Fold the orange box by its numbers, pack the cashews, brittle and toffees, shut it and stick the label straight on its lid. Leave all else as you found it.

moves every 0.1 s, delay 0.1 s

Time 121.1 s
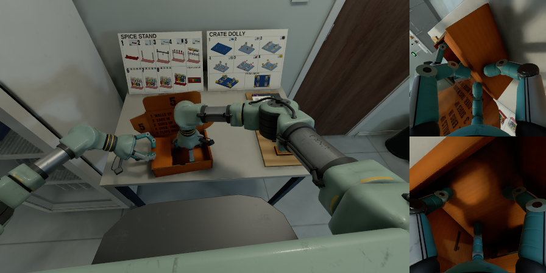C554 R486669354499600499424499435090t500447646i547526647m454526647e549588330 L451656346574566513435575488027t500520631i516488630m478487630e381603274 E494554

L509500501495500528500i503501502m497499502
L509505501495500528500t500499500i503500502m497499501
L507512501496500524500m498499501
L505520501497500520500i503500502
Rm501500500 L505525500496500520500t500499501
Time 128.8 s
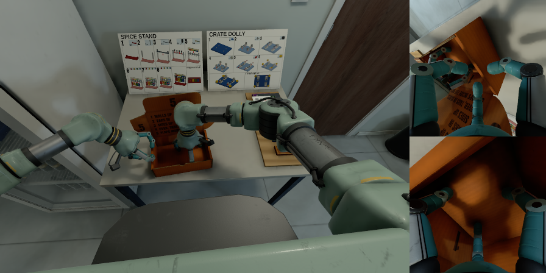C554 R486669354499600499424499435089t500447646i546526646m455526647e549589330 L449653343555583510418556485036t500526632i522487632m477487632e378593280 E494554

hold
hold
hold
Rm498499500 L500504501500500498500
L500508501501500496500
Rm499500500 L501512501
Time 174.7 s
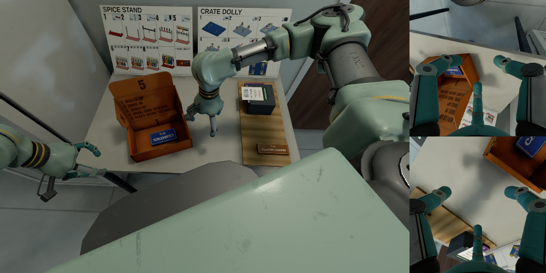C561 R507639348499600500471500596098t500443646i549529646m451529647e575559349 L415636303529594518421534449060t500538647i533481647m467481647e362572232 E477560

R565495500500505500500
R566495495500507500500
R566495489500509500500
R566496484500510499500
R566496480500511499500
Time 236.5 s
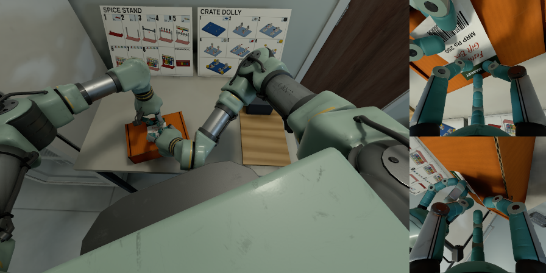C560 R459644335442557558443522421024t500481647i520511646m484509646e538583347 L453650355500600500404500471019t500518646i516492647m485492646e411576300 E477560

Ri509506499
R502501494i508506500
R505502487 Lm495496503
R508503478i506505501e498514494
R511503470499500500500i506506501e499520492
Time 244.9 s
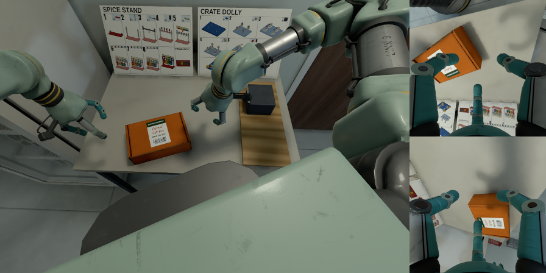C561 R506627351482594529451517414072t500456647i538522646m462522647e581547347 L414624331517598505406517472072t500545646i538478646m462478647e371561266 E477560

R500498499
done
